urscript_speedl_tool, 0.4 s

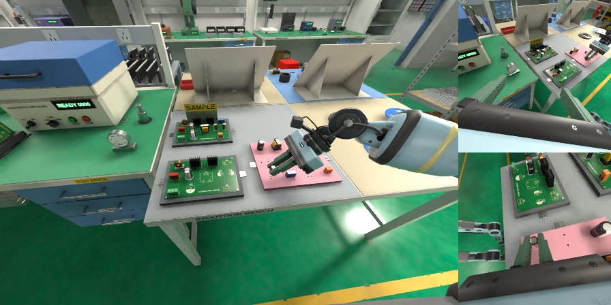R 133 361 289, -68 73 -6, -8 0 100, 14. L -423 134 145, 44 52 73, 81 13 -58, 110. Base. Head -3 45. Camera 420, 0 71 70, 100 0 0

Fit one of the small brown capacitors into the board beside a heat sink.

speedl(in_tool([0.129, 0.018, 0.011, -0.63, -0.01, 0.67]), a=5) # right
rq_move(255) # right
speedl(in_tool([0.000, 0.000, 0.000, 0.00, 0.00, 0.00]), a=5) # left
rq_move(0) # left
set_base([0.000, 0.000, 0.000])
set_head([0.00, 0.00])
